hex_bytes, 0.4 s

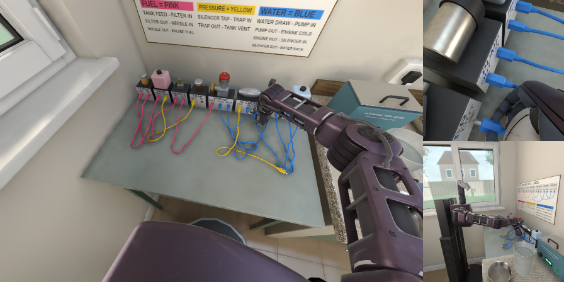R 189 504 481, -47 68 57, 74 65 -17, 2, tips 12 29 90, 16 48 92, 5 38 53, -8 36 47, -19 35 43. Base. Head 23 56. Camera 531, 0 83 56, 100 0 0

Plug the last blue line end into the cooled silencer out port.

83D806808744803953FFF7FF8088018047F3800800800800800800800800800800800800800800800
